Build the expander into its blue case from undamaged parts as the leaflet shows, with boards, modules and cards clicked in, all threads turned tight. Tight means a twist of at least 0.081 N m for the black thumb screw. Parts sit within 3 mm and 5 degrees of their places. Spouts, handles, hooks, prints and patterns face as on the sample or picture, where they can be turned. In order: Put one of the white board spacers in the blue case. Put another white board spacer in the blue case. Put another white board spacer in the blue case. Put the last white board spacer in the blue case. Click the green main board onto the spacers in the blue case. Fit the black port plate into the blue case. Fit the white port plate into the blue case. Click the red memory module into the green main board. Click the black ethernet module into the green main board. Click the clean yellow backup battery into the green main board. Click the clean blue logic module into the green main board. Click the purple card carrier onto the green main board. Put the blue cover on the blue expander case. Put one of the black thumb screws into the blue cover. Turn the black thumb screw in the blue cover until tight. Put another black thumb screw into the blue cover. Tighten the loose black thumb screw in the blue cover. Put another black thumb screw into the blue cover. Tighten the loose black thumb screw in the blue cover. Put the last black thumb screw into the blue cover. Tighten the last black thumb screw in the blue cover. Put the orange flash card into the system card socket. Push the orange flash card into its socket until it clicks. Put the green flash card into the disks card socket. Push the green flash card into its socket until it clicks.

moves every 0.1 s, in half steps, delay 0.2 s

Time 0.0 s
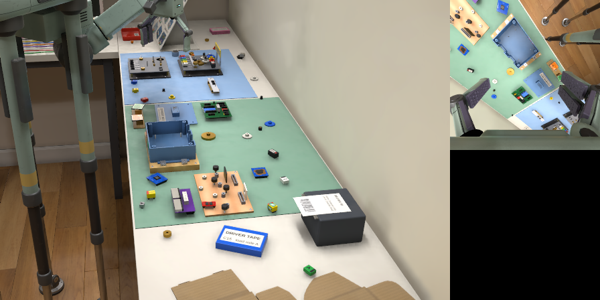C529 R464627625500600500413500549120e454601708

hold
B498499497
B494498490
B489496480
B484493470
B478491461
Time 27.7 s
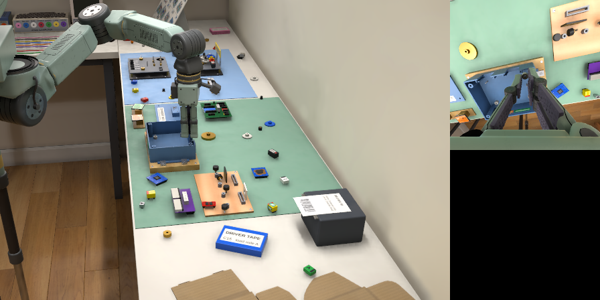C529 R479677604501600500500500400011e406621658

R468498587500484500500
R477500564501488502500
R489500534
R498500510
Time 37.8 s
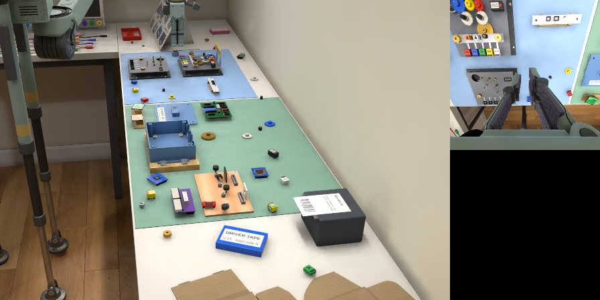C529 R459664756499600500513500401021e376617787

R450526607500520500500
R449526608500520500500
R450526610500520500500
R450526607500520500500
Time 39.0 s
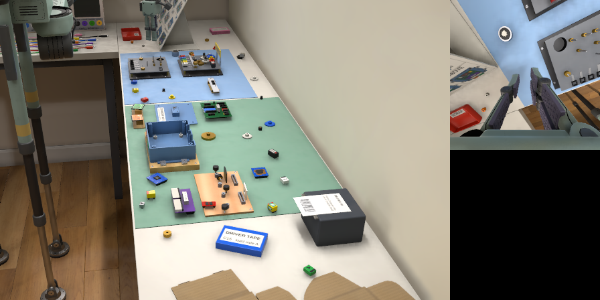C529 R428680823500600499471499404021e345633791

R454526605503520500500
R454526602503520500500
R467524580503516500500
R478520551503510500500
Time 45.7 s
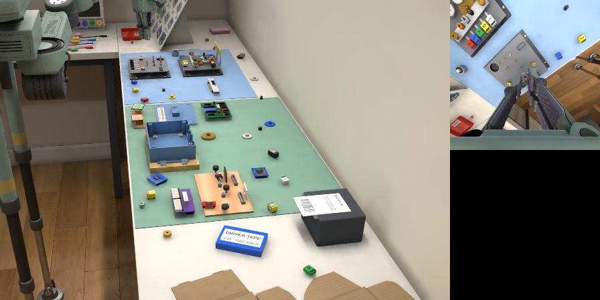C529 R431662769500600500450500413011e372625705

hold
R507502470500504500500
R514506436500510500500
R521508403500514500500
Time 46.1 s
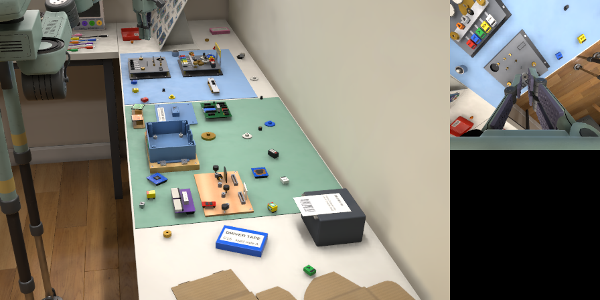C529 R431662769500600500450500413011e370625705

R526508382500516500500
R529510370500518500500
R529510370497520500500
R529510370497520500500
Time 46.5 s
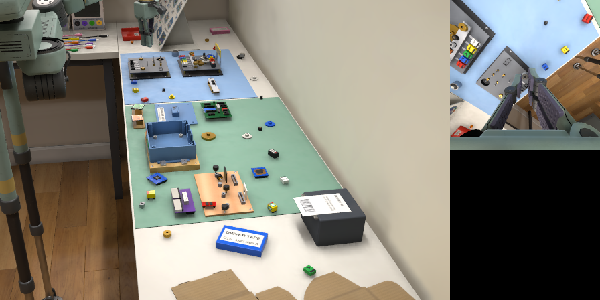C529 R436664747500600501441501419011e358626703

R528510372497518500500
R530510371497518500500
R530510371497518500500
R529510367497520500500
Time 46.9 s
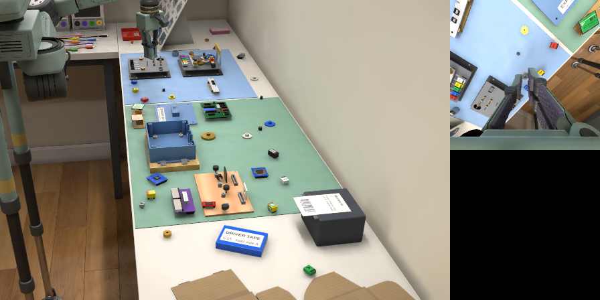C529 R443667715500600501429501430011e356625703

R530510368498520501500
R530510371498518501500
R530510368497518500500
R529510370497518500500
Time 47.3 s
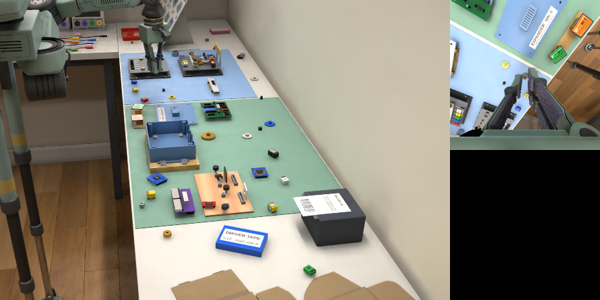C529 R449669690500600501420501439011e362623703

R529510370497520500500
R531510370497520500500
R530510371497518500500
R530510368498518501500e610486486
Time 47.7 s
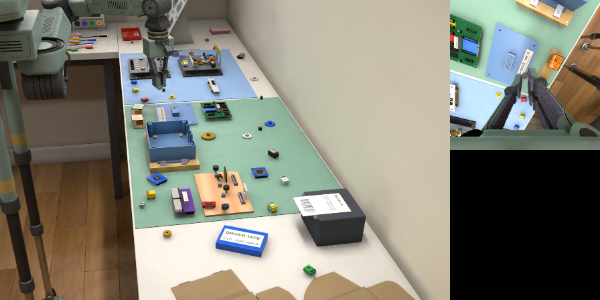C529 R455671662500600501413500451011e378620704

R530510368500520500500e625504482
R530512368499520498500e627504471
R530512368497520500500e631512460
R530510371497518500500e634520448
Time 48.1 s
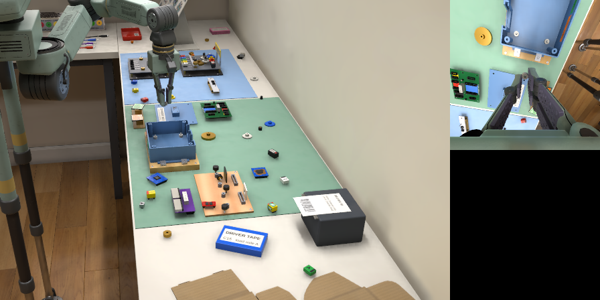C529 R461673634500600501407500464011e404618699

R529510377497518500500
R524508396499516498500
R518504418499512498500
R510502457
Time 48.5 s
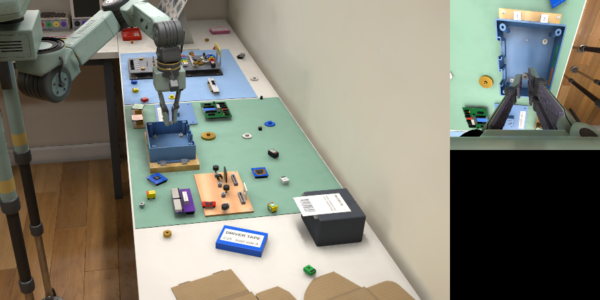C529 R467676607500600500403500478011e430619686

hold
hold
hold
hold
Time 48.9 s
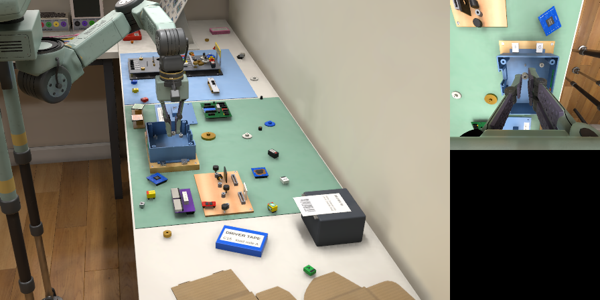C529 R469676599500600500402500481011e434618682

hold
hold
R501520494
R500540490
R500552493
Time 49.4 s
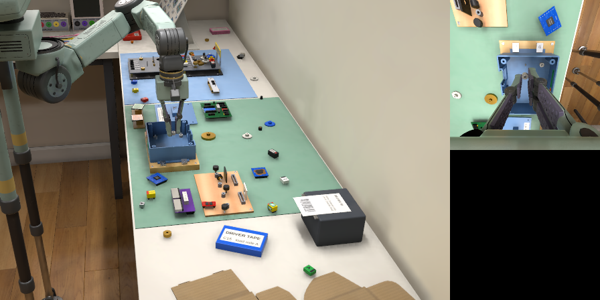C529 R469679598500600500402500481011e434619682

R499550498
R500530500
R500510500
hold
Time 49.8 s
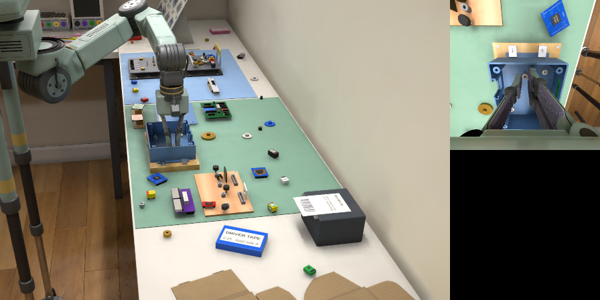C529 R469687598500600500402500481011e436623682

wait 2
R500504500
R500508500
R500510500
R501510502
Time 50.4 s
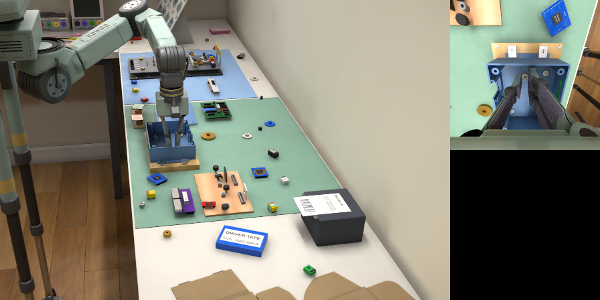C529 R469688598500600500402500481011e436623682

R501508502
R502508499
R502510499
R500510500
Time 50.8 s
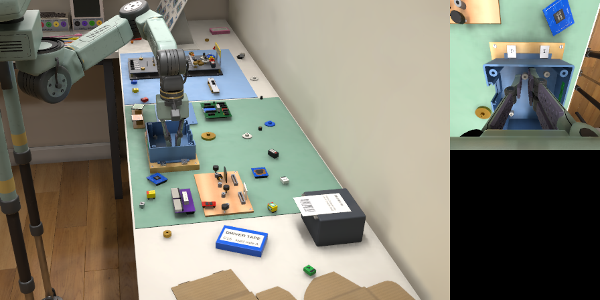C529 R469690598500600500402500481011e437624682

R500508500
R500508500
R500506500
hold
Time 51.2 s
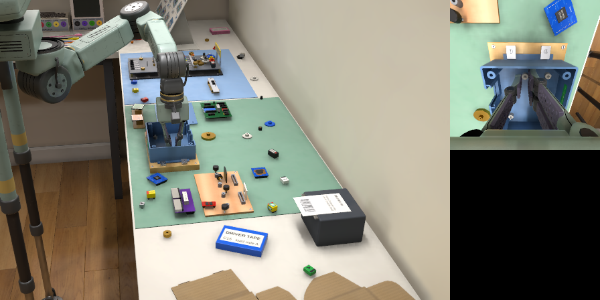C529 R469692598500600500402500481011e437625682

hold
R500500500
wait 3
R500500500500500500504
hold
hold
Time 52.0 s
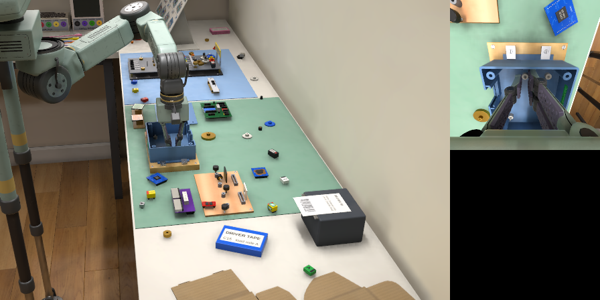C529 R469692598500600500402500481011e437625682

hold
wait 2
R500484500
R501466502
R502444506
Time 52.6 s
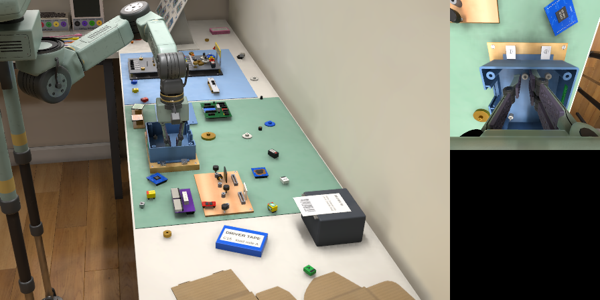C529 R469691598500600500402500481015e437624682

R506434518501500502509
R520452553
R534476590
R540494611
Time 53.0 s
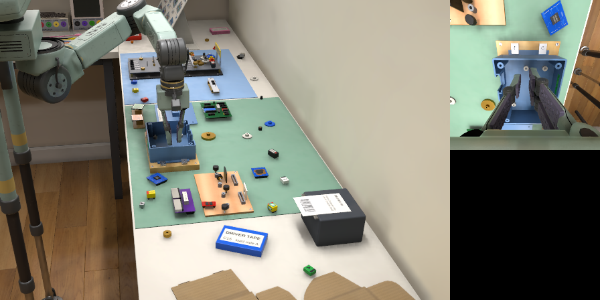C529 R470680601500600500402500481017e432620684

R541500612
R542502611
R544502613
R542506614
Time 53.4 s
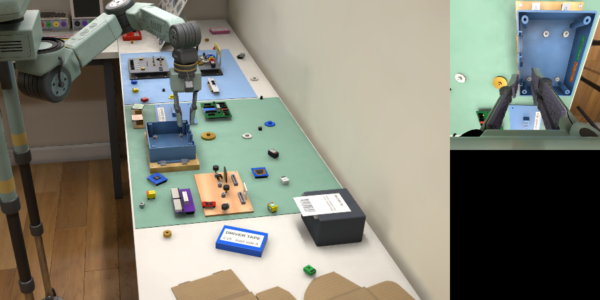C529 R480678628499600500402499481024e420625695

R542510614
R543514616
R542514614
R542516611
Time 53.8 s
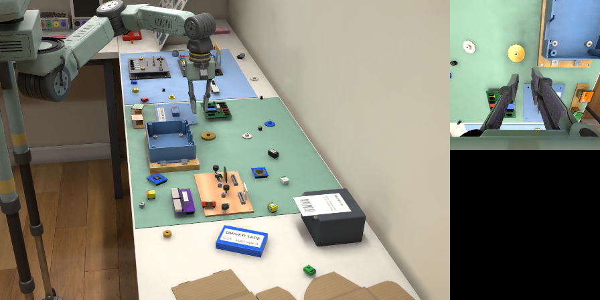C529 R488679649499600500402499481024e413630699

R542516607
R534512590
R524508565
R513504530
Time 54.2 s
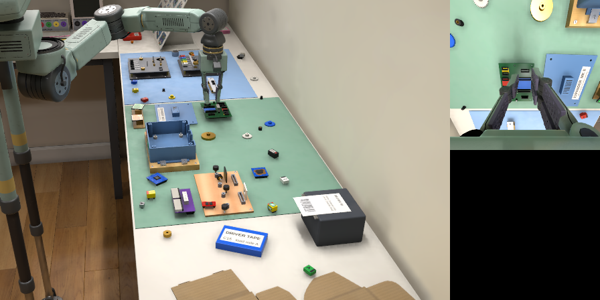C529 R497683673499600499402499481024e412633701

R504502509502502499500
hold
hold
hold
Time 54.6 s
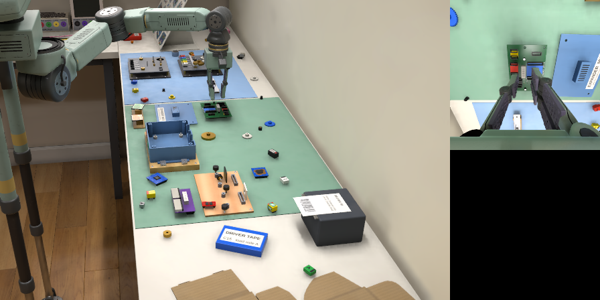C529 R499683680499600500402499482024e413634701

R504520499
R507538500
R504538499
R502524499
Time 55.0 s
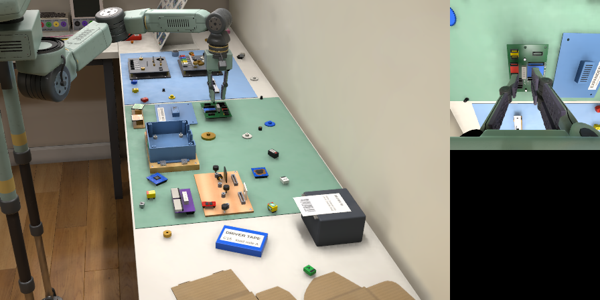C529 R500687680500600500402500482024e413636701

R500520500
R501518502
R500512500
hold
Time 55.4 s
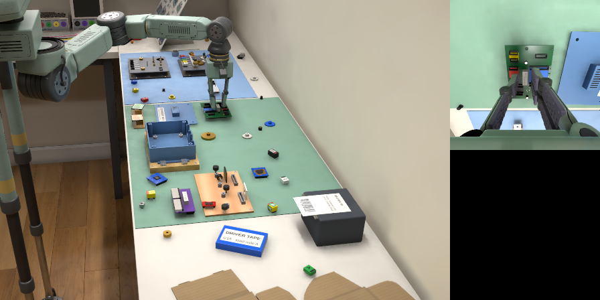C529 R500693680500600500402500482024e413638701

hold
R500502500500500500490
R500502500500500500490
R500502500500500500490
R500502500500500500479
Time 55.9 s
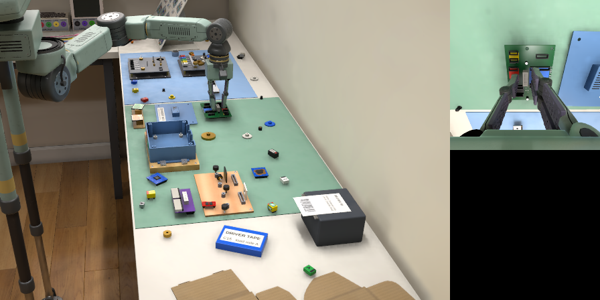C529 R500693680500600500402500482022e413638701

hold
hold
hold
hold
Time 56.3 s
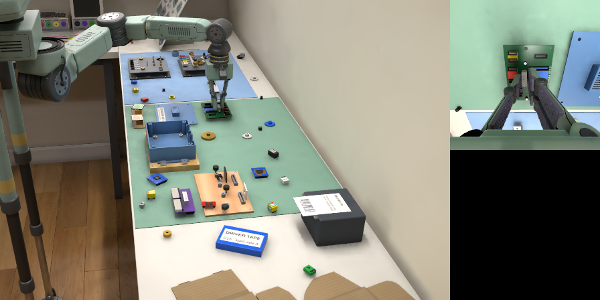C529 R500693680500600500402500482010e413638701

hold
hold
hold
hold
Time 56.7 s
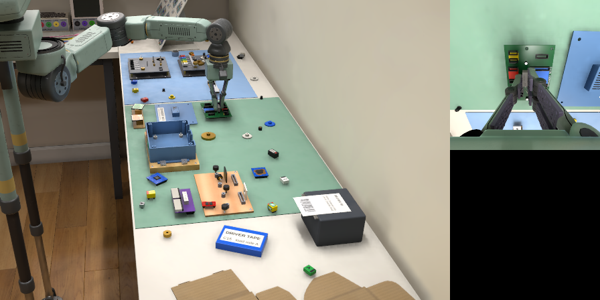C529 R500693680500600500402500482009e413638701

R500480497
R497460490
R479450456
R461450419
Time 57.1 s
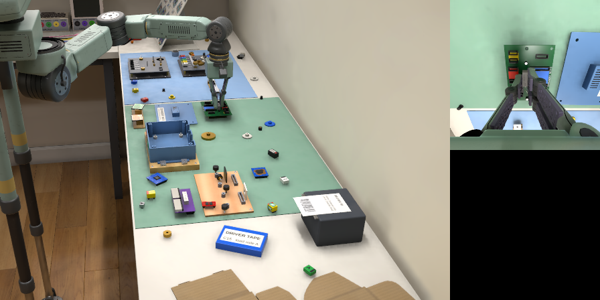C529 R500688679500600500402500482009e413636701

R450454395500498500500
R446462387
R446472383
R446480383
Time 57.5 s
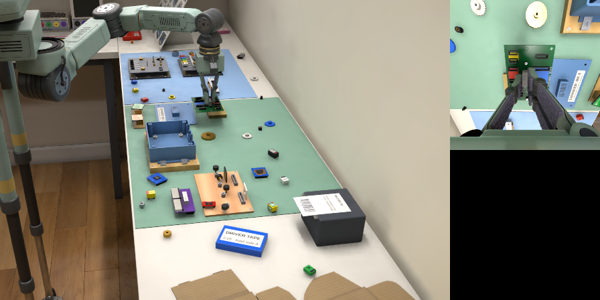C529 R489678655501600501402501481009e411629700

R446488380
R445494379
R444496377
R446496383
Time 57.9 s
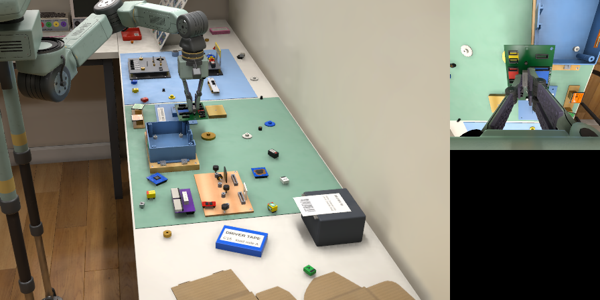C529 R478676632500600501402501481009e416624696

R454496404
R465498428
R482500461
R496500488
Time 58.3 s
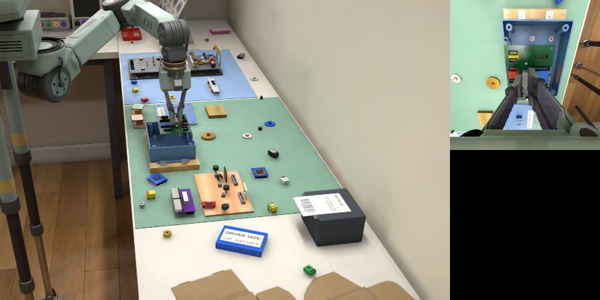C529 R468675611500600501402500481009e424619690

hold
R500500500
hold
hold
